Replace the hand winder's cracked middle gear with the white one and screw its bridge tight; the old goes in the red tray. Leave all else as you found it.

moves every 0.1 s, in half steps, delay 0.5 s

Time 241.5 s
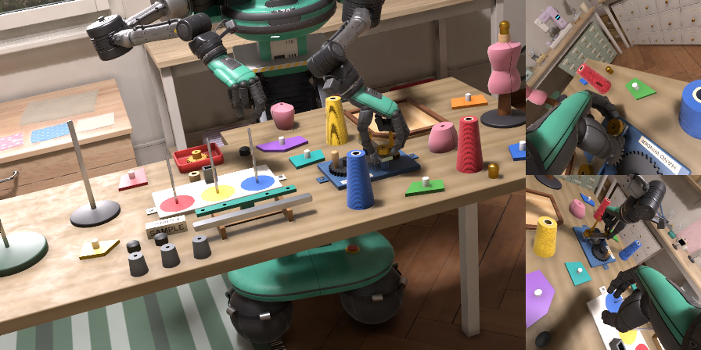C525 R474629621500600500577500436030t515524625i524569625m506569626r490540566l478539560e388595688 L544649590499600499402499520033t515477624i523429625m507429626r490460566l478461559e546593673

hold
hold
hold
hold
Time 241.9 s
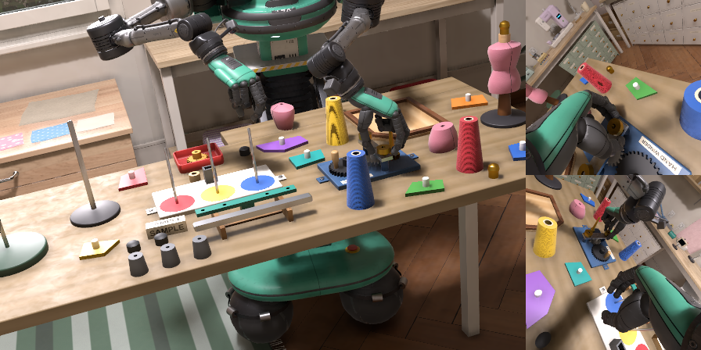C525 R475629621500600500577500436030t515524625i524569625m506569626r490540566l478539560e388595688 L544650590499600499402499520033t515477624i523429625m507429626r490460566l478461559e545593673

L496506484
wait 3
L495504487t500496500i500504500m500506499
L493504488502502499500
Lt500496500i500504500m500505500
L495506487500504500500t500496500i500504500m500503500
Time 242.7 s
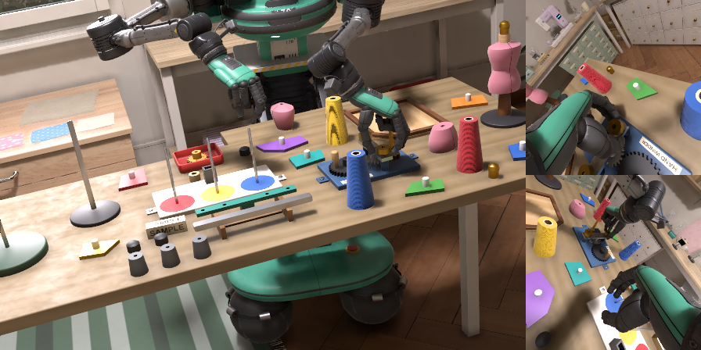C525 R475629621500600500577500436030t515524625i524569625m506569626r490540566l478539560e388595688 L545650590499600499402499520033t515477624i523429625m507429626r490460566l478461559e546593673

L495506487500506500500t501491498i500503499m499504499r500500499
L495506487502514499500t502483495i499507498m499508497r500500497l501500497e573500501
L498504490502542499500t502479493i499509497m499509496e620502507
L500504494500572500500t502479493i499510497m500510496r500500497e662506517
L501502496498592501500t502477491i499511496m500511495r500500497l501500498
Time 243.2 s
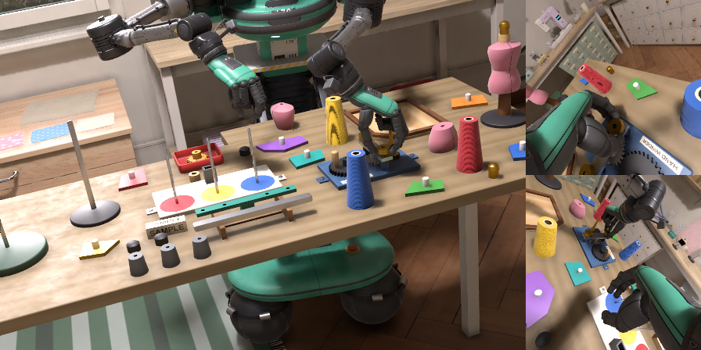C525 R475629621500600500577500436030t515524625i524569625m506569626r490540566l478539560e388595688 L545649591499600499402499521026t515474624i523433625m507434625r490460566l478461559e546593673

L501502496498606501500t502474490i498513496m500512495l501500498
L499502496500612500500r500500497l500500498e641494553
L499500496500614500500t502472490i498514496m500513495l500500498
L499500496498608501500i498515496r500499497l500500498
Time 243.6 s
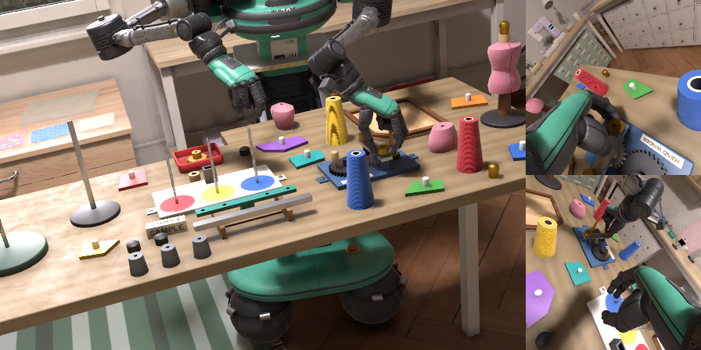C525 R474629621500600500577500436030t515524625i524569625m506569626r490540566l478539560e388595688 L544649591500600500406500535021t515471624i523434625m506435625r490460563l479461557e555593673

L497500497499598503500e575492543
L497500497499592503500t501479492i498514496m499512495r500499498l500499498
L496502495499586503500t500483494i499511497m500510496
L496500495499584503500t500486496i499509498m500509497r499499499
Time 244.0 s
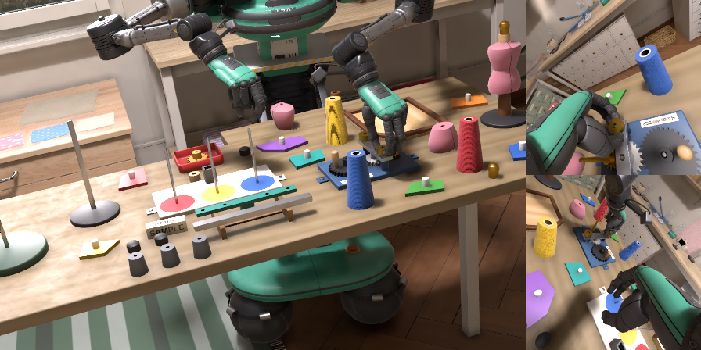C525 R475629621500600500577500436030t515524625i524569625m506569626r490540566l478539560e388595688 L545650591500600501455499589020t516470623i523434625m506436624r490460560l479461554e581594679

L496500495498582501500t500487496m500508497l500499499
L496502495498578501500t500488497r500499499
L497502492498576501500t501489497i499508498m500508497r500498499
L498502488499570503500t501490497i499507498l500499500
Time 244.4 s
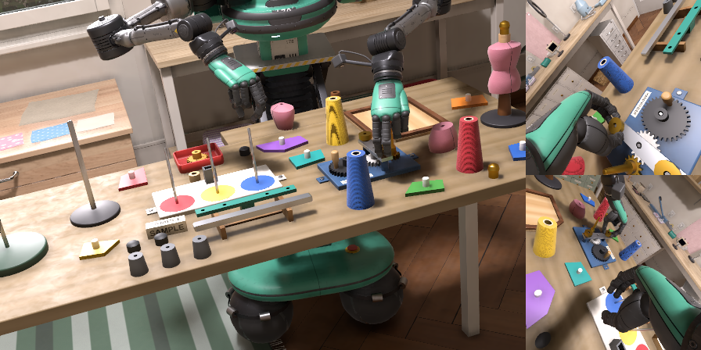C525 R475629621500600500577500436030t515524625i524569625m506569626r490540566l478539560e388595688 L545650591500600501527499596020t516469624i524433625m506435625r490459558l479460552e590593684

L498502490499542503500t501489497m500507497
L497502491498516501500
Lt500484496i499507498m500507497
Lt501482495i499509498m500508497
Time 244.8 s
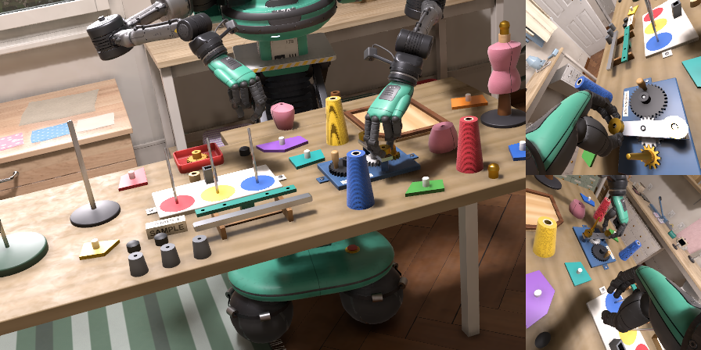C525 R475629621500600500577500436030t515524625i524569625m506569626r490540566l478539560e388595688 L545650591500600500576499565021t515471624i524434625m506435625r490458557l478459551e584596681

L499502492502498499500t500486496i499507498m500506497
L499502492502494499500t500496499i500502499m500502499
L499502492500484500500t500501500i500499500m500500499
L499502496500458500500t500502500m500499500e605508543
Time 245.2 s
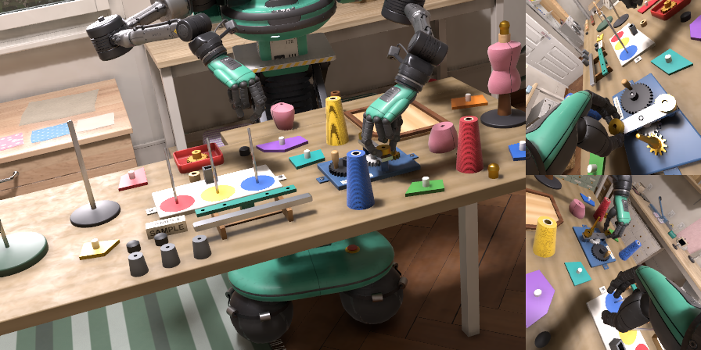C525 R475629621500600500577500436030t515524625i524569625m506569626r490540566l478539560e388595688 L545650591499600500593501536022t515472624i524435625m506436625r490457556l478458551e571594676

L499502498502432499500t501502500i500498500m500498500
L498504501503420501500t501502500i500497500m500497500
L497506499501418502500t501503500i500496500m500497500
L497506497503418501500e557496534
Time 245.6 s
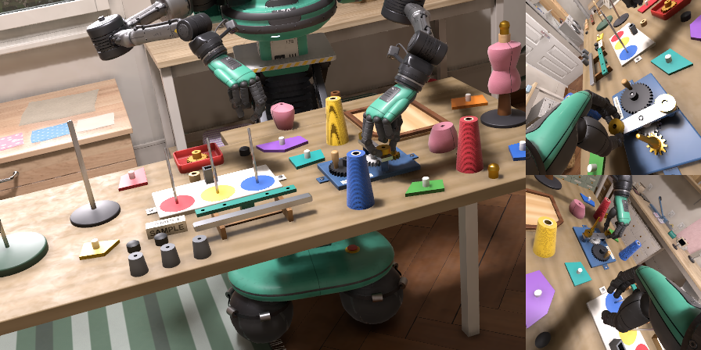C525 R475629621500600500577500436030t515524625i524569625m506569626r490540566l478539560e388595688 L545650591500600500593500538022t515472624i524434625m506435625r490457556l478458551e572595676

L496506495503416501500e537508525
L496504495502412499500i499500500
L496504495502408499500m500499500r500500503l500500503
L495502493502398499500r500502506l501502505
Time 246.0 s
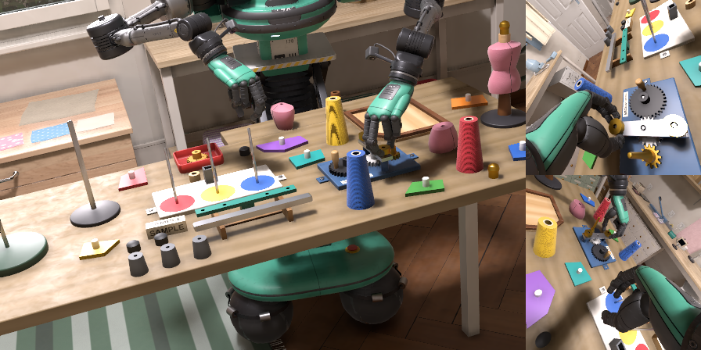C525 R475629621500600500577500436030t515524625i524569625m506569626r490540566l478539560e388595688 L545649591500600500568500573028t515475624i524432625m506431626r490457556l478458551e587595682

L497504492502390499500r500502505
L497506491502386499500r500500503l500500502e441498473
L497506491501388497500r500500502l500500502e424494472
L494506489503400497500r500500502e418494479
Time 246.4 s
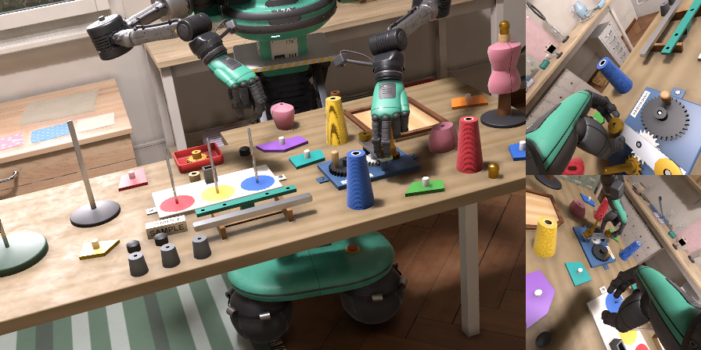C525 R475629621500600500577500436030t515524625i524569625m506569626r490540566l478539560e388595688 L545650591499600501513499599032t515477624i524429625m506430625r490457556l478458551e590595684

L493506488504414499500r500500502
L493508486502428499500r500500502l500500502
L493506488500456500500
Lr500501501
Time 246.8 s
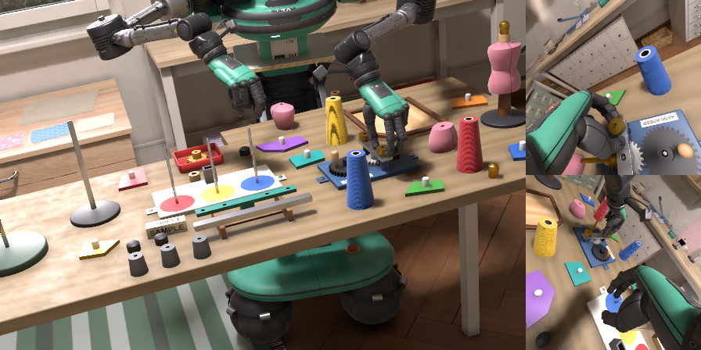C525 R475629621500600500577500436030t515524625i524569625m506569626r490540566l478539560e388595688 L545650591498600500439499579033t515477624i523429625m506429625r490458561l478460556e577595678

L495504487502496499500r500501501l501501501
hold
L495506485r500501501
Lt500498500i501503500m500503500
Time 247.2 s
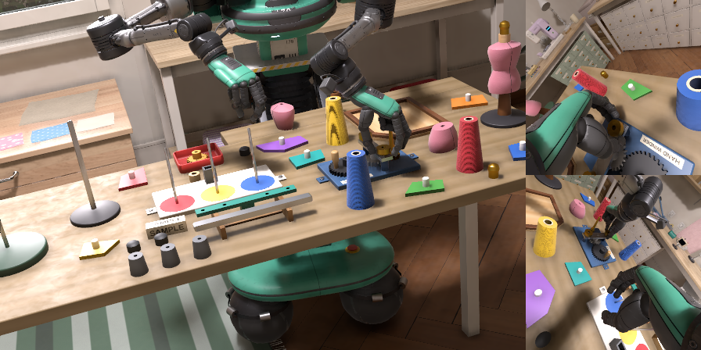C525 R475629621500600500577500436030t515524625i524569625m506569626r490540566l478539560e388595688 L545650590499600499404499526033t515477624i523429625m506429625r490458564l478460557e550593673

L495508485500502500500t500496500i501505500m500505500
L493506486t500496500i500505500m500505500
L495506487502504499500t500496500i500504500m500504500
L495506487502504499500t500496499i499503499m500503499
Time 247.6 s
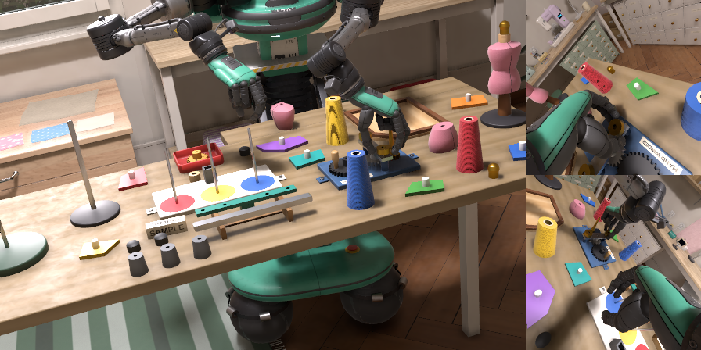C525 R475629621500600500577500436030t515524625i524569625m506569626r490540566l478539560e388595688 L545649591499600499402499519033t515477624i523429625m506429625r490459565l479460559e545592673

L495506487502506499500t501485496i499508498m500508497r500500498l500500498
L495506487500514500500t502474491i498513496m500512495r500500497
L497504491500542500500t502471489i498515495m499514494l501500497
L498502494500572500500t502471489i498515495m499515494r500500497e662510517
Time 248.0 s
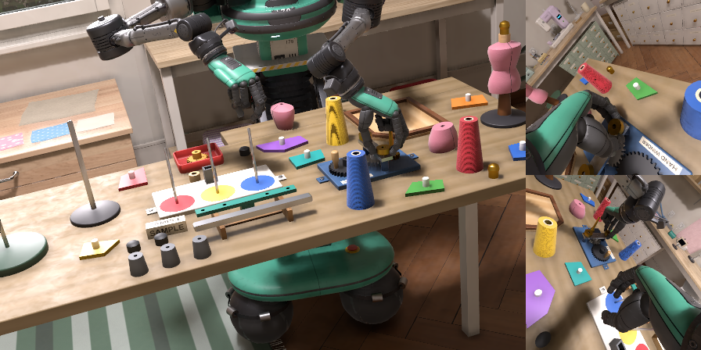C525 R475629621500600500577500436030t515524625i524569625m506569626r490540566l478539560e388595688 L544650591499600499402500520026t516474624i524433626m506433626r490460566l479461559e546593673

L499502498500592500500r500500497l501499498
L499502498501604502500t502474491i498513496m500513495l500500498
L499500498501612502500t501478493i498511497m500511496r500500497l500500498e643496554
L499500498500614500500t500483495i499509498m500509497l500500498
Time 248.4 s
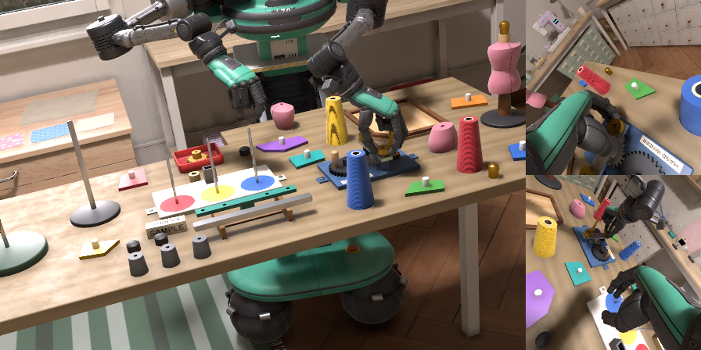C525 R475629621500600500577500436030t515524625i524569625m506569626r490540566l478539560e388595688 L544650591500600499403500526021t516471624i524435625m506435625r490460564l479461558e550594673

L499502498498608501500t499488496i499507498m500507497r500499497l500499498
L499502496499598503500t498492498i499506498m500506498l500499498e575490541
L499502496499592503500t498496499i499505499m500504498l500499498
L499500496499588503500t498495499m500506498r499499499l500499499
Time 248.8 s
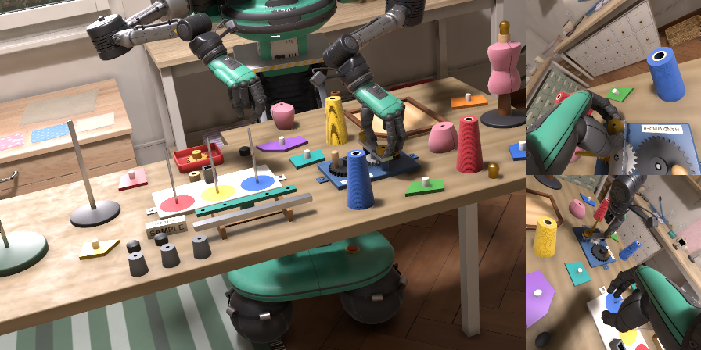C525 R475629621500600500577500436030t515524625i524569625m506569626r490540566l478539560e388595688 L544650591500600500437500578020t516471624i524436625m506435625r490460561l479460555e575596677

L499500496499586503500t500490497i499508498m500508497
L498502494498584501500t500487496i499509497m500510496r500499499
L500500494498580501500t501488497r500499499
L501500491499576503500t501487496l500500499
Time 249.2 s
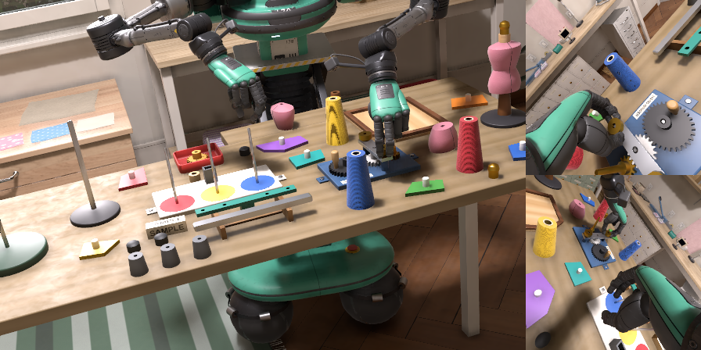C525 R475629621500600500577500436030t515524625i524569625m506569626r490540566l478539560e388595688 L545650591500600501519499598022t516471624i524434626m506434626r490459558l479459552e590594684

L500502487499566503500t501484495i498510497m500511496r500499499
L498502488498538501500t501483495
Lt500482495
L498502490500502500500
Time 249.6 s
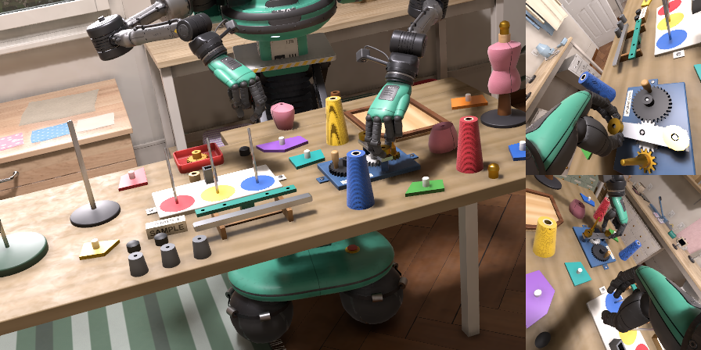C525 R475629621500600500577500436030t515524625i524569625m506569626r490540566l478539560e388595688 L545650591500600501568499574021t515471624i524435626m506434626r490458557l478458552e587596683

Lt500483495m499509496
Lt500485496i499508498m499508497
L498502490500498500500t500490498i499505499m500506498
L498502490500492500500t500498500i500501500m501501500
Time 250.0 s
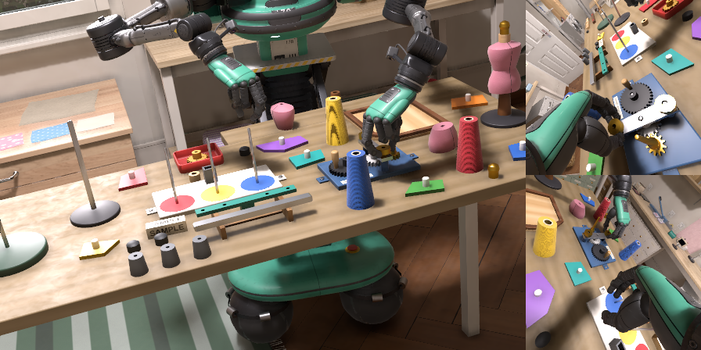C525 R475629621500600500577500436030t515524625i524569625m506569626r490540566l478539560e388595688 L545650591500600500593500537021t516471624i524436625m507435625r490457556l478458551e572595676

L499502492500480500500t500501500i500499500m501499500
L501502496502452499500i500498500m500498500e604510545
L499504498503428501500t500501499
L498506501503418501500t500502500i500498500m500498500
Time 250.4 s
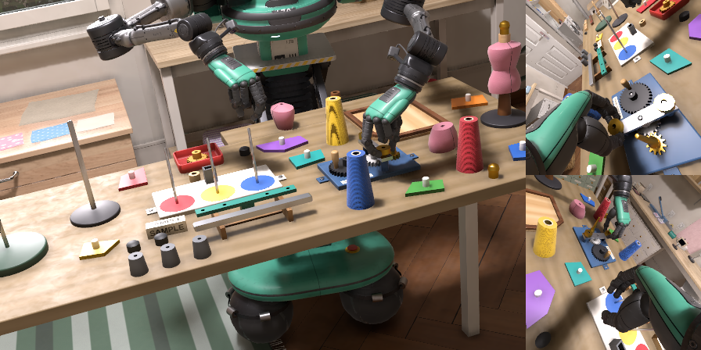C525 R475629621500600500577500436030t515524625i524569625m506569626r490540566l478539560e388595688 L545650591500600500593500536021t516471624i524436625m506435625r490457556l478458551e571595676

L497506499503418501500t500504500i499497499m500496499
L494504496501418502500i499497499
L494504496501416502500
L496504495502412499500i500499500r500501502l500501501
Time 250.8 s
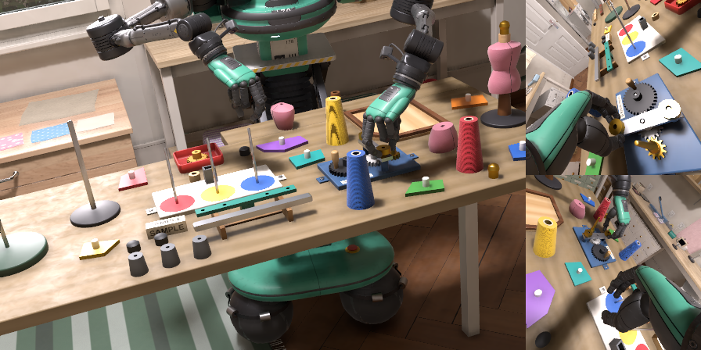C525 R475629621500600500577500436030t515524625i524569625m506569626r490540566l478539560e388595688 L545650590500600500585500553025t516473625i524434626m507433626r490457556l478458551e580596679

L496504495502406499500m500501500r500503503l501502505
L497504492502396499500r500502506l501501504
L497504491502390499500r500501504l501502504
L497504491502386499500r500500503l500501504e437498472
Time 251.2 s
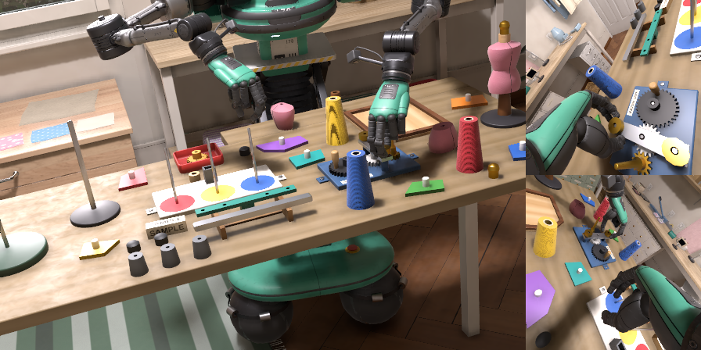C525 R475629621500600500577500436030t515524625i524569625m506569626r490540566l478539560e388595688 L545650591500600500540500592032t516476624i524430625m507429625r490457556l478458551e590594684

L497504491502390499500t499500500r500500502l500501504e424494472
L496504489502404499500r500500502l500499503e422494478
L493508488504416499500r500500502l501500502
L493508488502432499500r500500502
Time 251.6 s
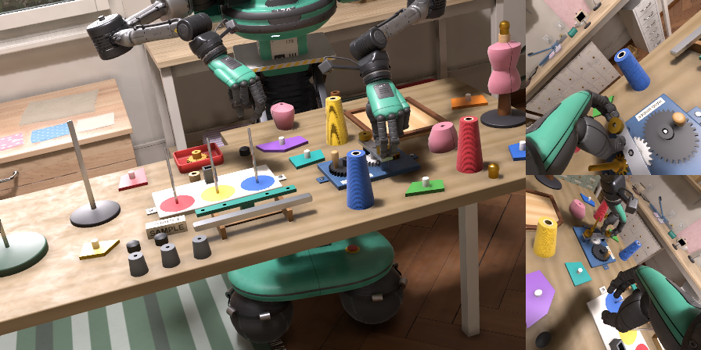C525 R475629621500600500577500436030t515524625i524569625m506569626r490540566l478539560e388595688 L545650591499600500463499593033t516477624i524429625m507429625r490460560l478460555e581595679

L491506488502462499500r500500502
Lr500500502
hold
hold
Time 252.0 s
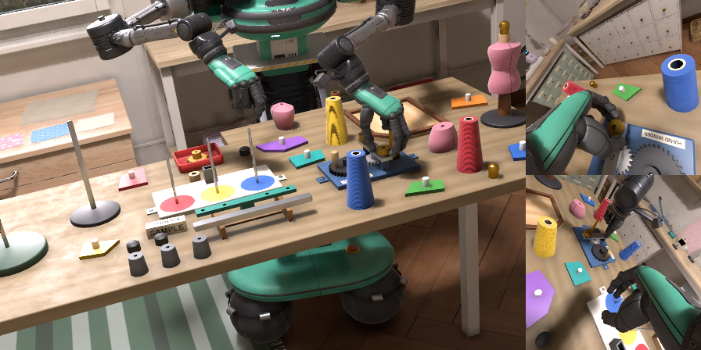C525 R475629621500600500577500436030t515524625i524569625m506569626r490540566l478539560e388595688 L545650590498600499413499549033t515477624i524429625m507429625r490460563l478461559e563594674

Lt500496500i500503500m500503500
L495506485t500495500i500504500m500505500
L495506487500502500500
L495506487500504500500t500497500i500504500m500504500
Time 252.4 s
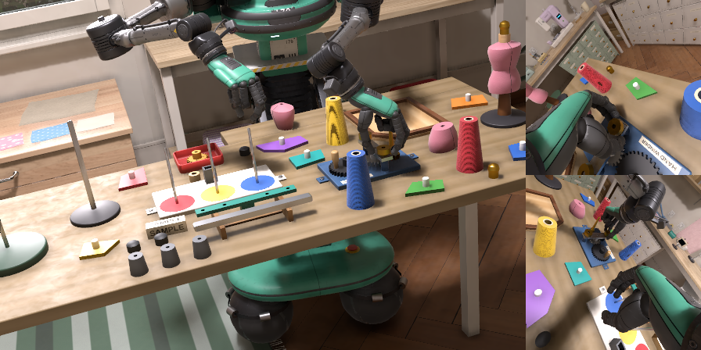C525 R474629621500600500577500436030t515524625i524569625m506569626r490540566l478539560e388595688 L544650591499600499402499519033t515477624i524429625m507429625r490460565l479461560e545592673

L495506487502508499500t501495499i500501500m499502499
L495506487502514499500t502483495i499507498m499507497r500500498l500500498
L497504491500542500500t503473490i498512496m499512495r500500497l501500497
L500504494500572500500t502472489i498513496m500514494
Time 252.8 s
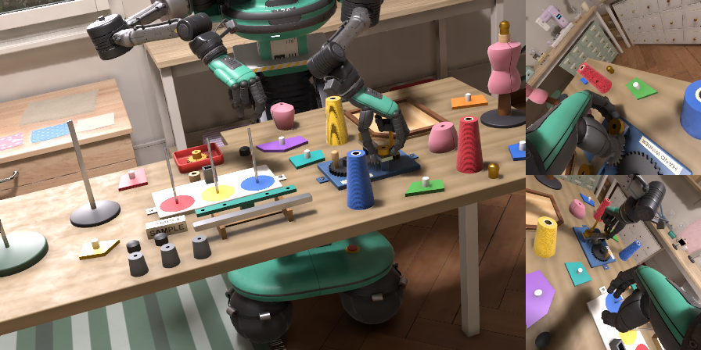C525 R475629621500600500577500436030t515524625i524569625m506569626r490540566l478539560e388595688 L545650591499600499402499520028t515474624i524431625m507432625r490460566l479461560e545592673

L501502497500592500500t502472489i498513496m500515494r500500497l501500497e669500530
L501502497500604500500r500500497
L501502497500612500500l500500497
L499502498499614503500t500473489r500500497e622494555
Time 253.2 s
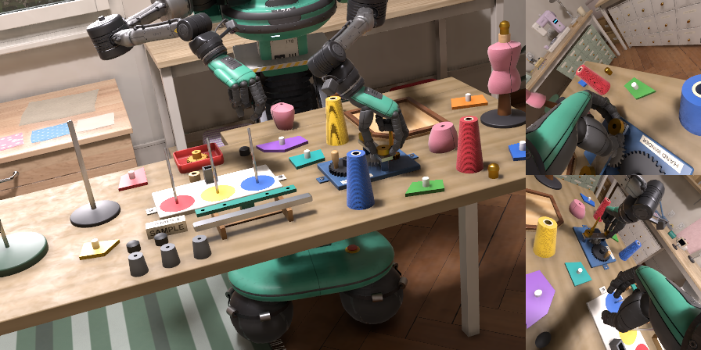C525 R475629621500600500577500436030t515524625i524569625m506569626r490540566l478539560e388595688 L544650591499600500403500526023t515471624i524434625m506433625r490460566l479461559e550593673

L499502498499608503500t499475491i499512497m499513495l500500498
L499500496498598501500t499477491r500499497l500499498e573490542
L499500496498590501500t499479492i498512496m500513495
L500500494499586503500t499481493i498511497
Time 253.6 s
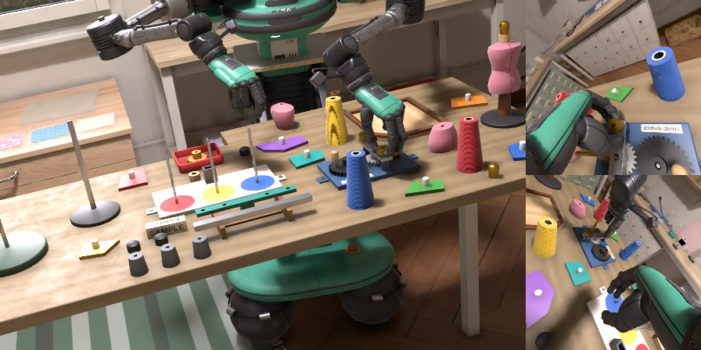C525 R475629621500600500577500436030t515524625i524569625m506569626r490540566l478539560e388595688 L544650591500600500446500584020t517470624i523435625m506434625r491460561l479461556e580594679

L500500494499582503500t499483494i498510497m501512495r499499499l500499499
L500500494498580501500i499509497
L500500494498578501500t499483495m500511496r499499499l500499499
L499500492499576503500i499508498r500499499l500499499
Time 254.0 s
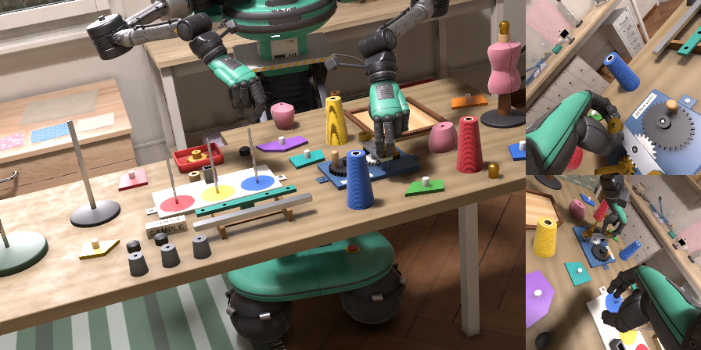C525 R475629621500600500577500436030t515524625i524569625m506569626r490540566l478539560e388595688 L545650591500600501511499599020t516469624i524434625m505433625r491460559l479461553e590593684

L498502488498568501500
L498502488498542501500
L498502488498516501500
Lt499484495i499506498m499509497r500499499
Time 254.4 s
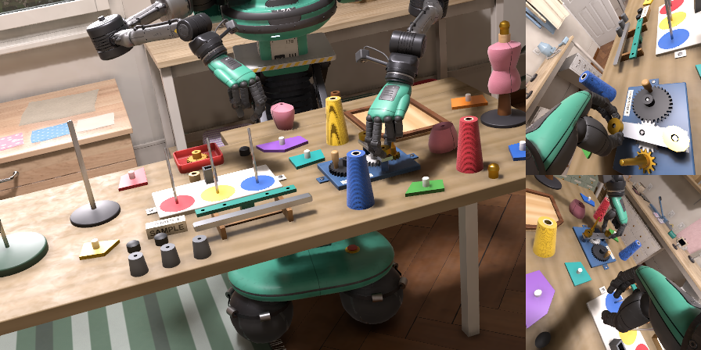C525 R475629621500600500577500436030t515524625i524569625m506569626r490540566l478539560e388595688 L545650591500600500566499575021t516470624i524435625m507433625r490459557l479460552e587596683

Lt499485495
Lt499489497i499504499m500506498r500499500
L498502490500494500500t500496499i500502500m501502499r500500501
L499502492502484499500t500501500i500499500m501500500
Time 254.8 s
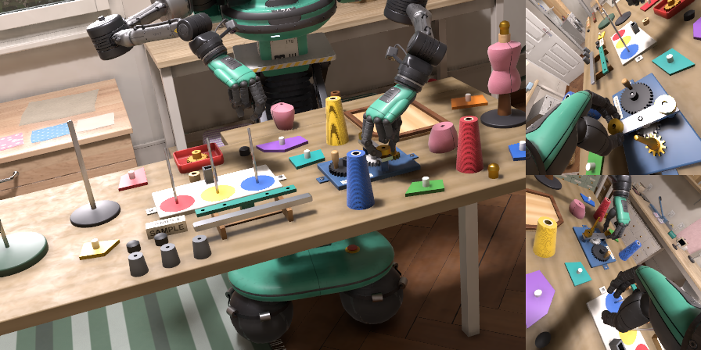C525 R475629621500600500577500436030t515524625i524569625m506569626r490540566l478539560e388595688 L545650591499600500593501538021t515470624i524435625m507434625r490458556l478459551e572595676

L500502494501458497500t500501500m500499500r500501500e602508541
L499502496502430499500t500501500i500498500m500498500
L498506501503418501500t500501500i500498500m500497500
L497506499501418502500t500503500i500496500m500496500
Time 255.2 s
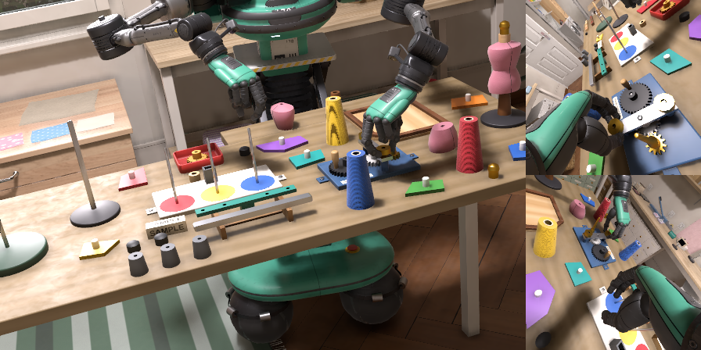C525 R475629621500600500577500436030t515524625i524569625m506569626r490540566l478539560e388595688 L545650591499600500593501536021t515471624i524435625m506434625r490457556l478459551e571595676

L495504498501420502500e557494534
L494504496503416501500t500503500m500499500l500500501e537506525
L496504495502412499500i499500500r500501502l500500503
L498506494502408499500r500501506l500501503
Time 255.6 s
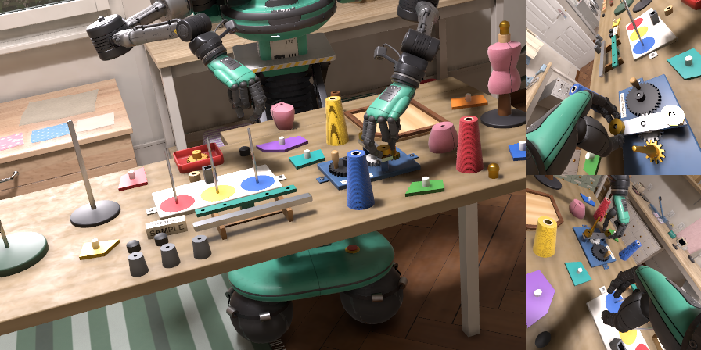C525 R475629621500600500577500436030t515524625i524569625m506569626r490540566l478539560e388595688 L545650591500600500578500562026t515473624i524433625m507432626r490458556l478459551e584595681

L497504492502398499500l501502506
L495506493502390499500l500501503
L497504491502386499500r500500502l500500503e439496473
L497506491504388499500r500500502l500500502e424492472
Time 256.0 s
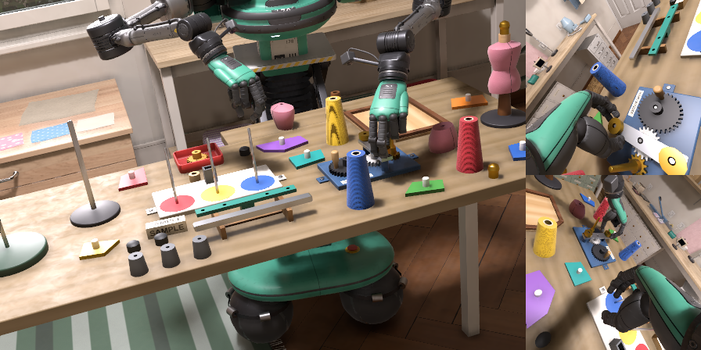C525 R475629621500600500577500436030t515524625i524569625m506569626r490540566l478539560e388595688 L545650591499600500529500596032t515476624i525429625m507429626r490458556l478459551e591595684

L497506491504400499500
L494508489504414499500r500500502
L493506486502428499500r500500502l501500501
L493506488502456499500
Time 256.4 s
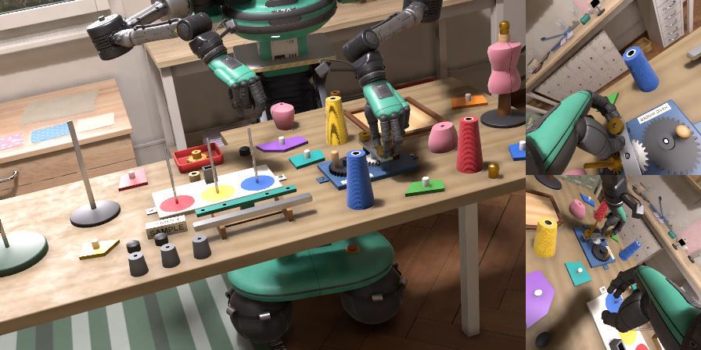C525 R475629621500600500577500436030t515524625i524569625m506569626r490540566l478539560e388595688 L545650591499600500457499590032t515477624i524430625m507429626r490459562l478460556e582596680

hold
Ll500501501
hold
Lt500497500i500502500m500504500
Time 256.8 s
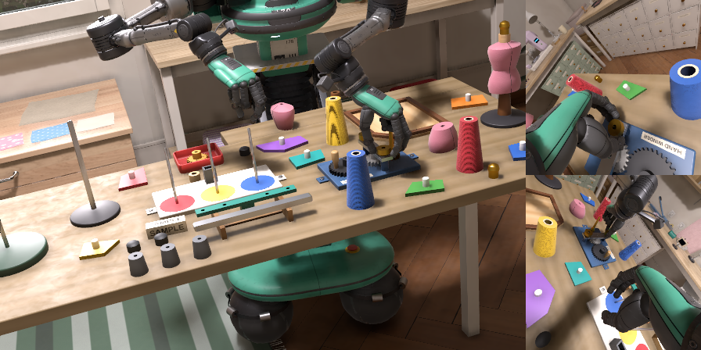C525 R475629621500600500577500436030t515524625i524569625m506569626r490540566l478539560e388595688 L545650590498600499408499538032t515477624i524430625m507429626r490459564l478460558e557595674

L493506486t500495500i500505500m500506500
Lm500506500
L495506485500502500500t500499500i500501500m500501499
L495506485500504500500t501490498i499504499m499505498r500500499l500499499
